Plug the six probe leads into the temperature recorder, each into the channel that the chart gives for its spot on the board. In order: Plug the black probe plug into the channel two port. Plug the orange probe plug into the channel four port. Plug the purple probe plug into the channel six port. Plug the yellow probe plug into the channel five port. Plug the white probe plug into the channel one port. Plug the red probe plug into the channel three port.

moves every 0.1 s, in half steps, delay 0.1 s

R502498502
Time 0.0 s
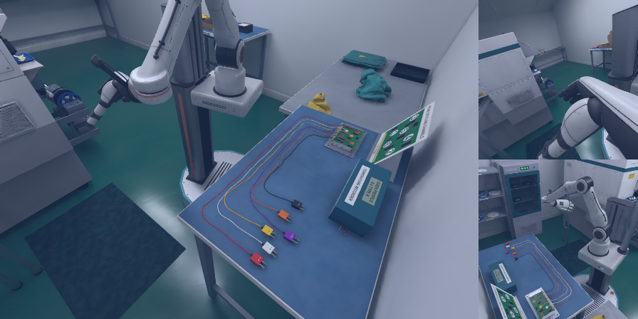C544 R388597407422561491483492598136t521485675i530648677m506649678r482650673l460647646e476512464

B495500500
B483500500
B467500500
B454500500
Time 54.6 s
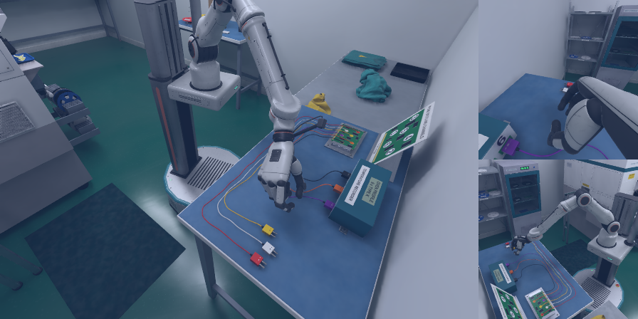C544 R545641345543584467439500421014t524542655i524592657m509562605r486557594l470555584e493527466

R413500467498500498500
R422504471
R436508476
R455514482
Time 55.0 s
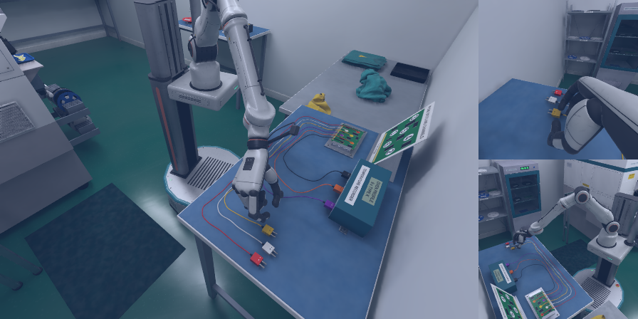C544 R527642337544584467440500420014t524542655i524592657m509562605r486557594l470555584e485526462

R470516488498500500500
R483516492
R492512498
R500504500
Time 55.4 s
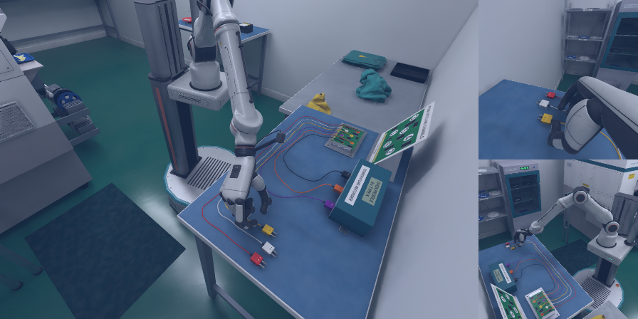C544 R520646334544583467440500420014t524542655i524592657m509562605r486557594l470555584e482529459

R502498502
hold
hold
R504500499500498500500
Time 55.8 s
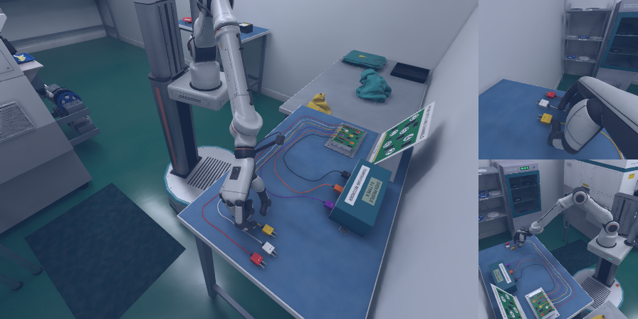C544 R520647333544583467440500420014t524542655i524592657m509562605r486557594l470555584e482529458

R511500494
R519504490500498500500
R523508487500496500500
R521510488
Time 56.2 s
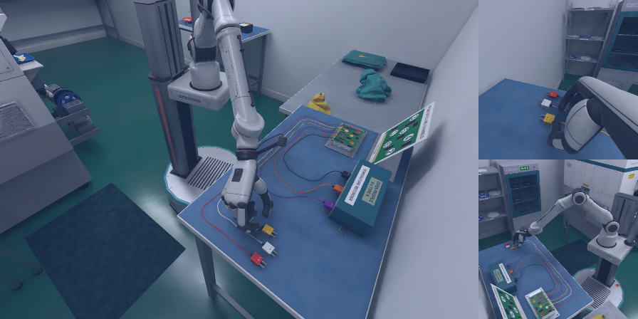C544 R522647332545583467441500419014t524542655i524592657m509562605r486557594l470555584e483531457

R514512493
R507512497
R504510499t500502500i501497500
R502506500t500504500i501494500
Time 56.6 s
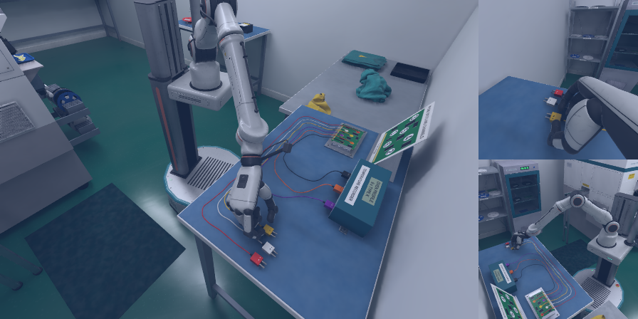C544 R526651330545583468442500419014t524542655i524592657m509562605r486557594l470555584e485535455

R500502502
Rt500503500i500494500
Rt500503500i500494500
Ri501494500
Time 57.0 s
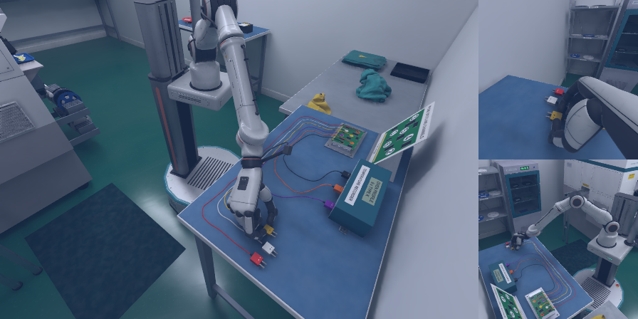C544 R526652329545583468442500419007t524545655i525586657m509562605r486557594l470555584e485536454

Rt500501498i501497498r500500499
Rt500504497i501495496m500500496r500501496l500501497
Rt500507496i501493495r500500496l501500496
R501492504m500500495r500500496l501501496
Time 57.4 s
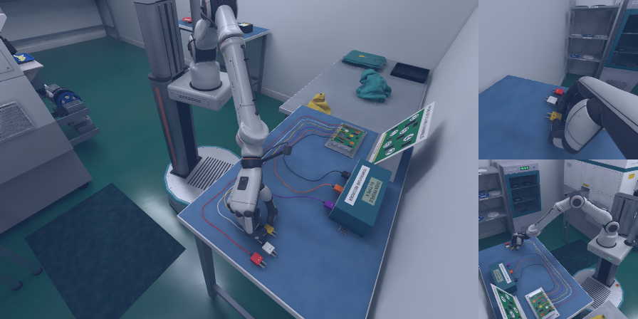C544 R526652329545583468442500419008t524544655i525584657m509562603r486558591l470556583e485536454

R505482505t501509497i502492497m500500495r500500496l501501496
R509470508r500501496
R516462513i501492496m500500496r500501496l500501497
R526460524m500500496r500501496l500501497
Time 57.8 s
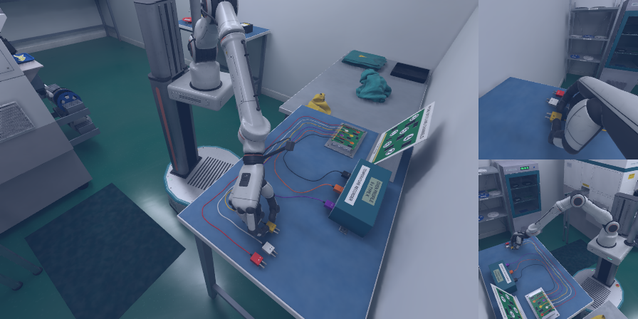C544 R527649330545583468442500419007t524545655i526584657m509562598r486558587l470557578e485534456

R540462533
R556474544t501509496m500500496r500501496l500501497
R572484556m500501496l500501497
R581492562500500500500
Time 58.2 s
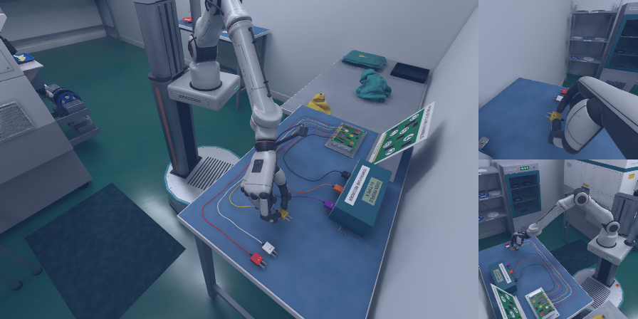C544 R538642338545583468442500419007t525545655i525584657m509562592r486559582l469558574e488529461

R584496565500502500500m500501498r499502498l500501498
R584496565
R584496565500502498500
R581496562
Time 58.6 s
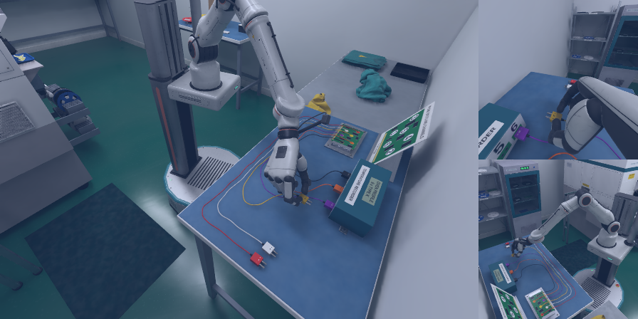C544 R556641352545583467440500420008t525545655i525584657m509563590r485560580l469560572e496526468

R572500554
R563508542500500500500
R553516528
R538524512500500498500
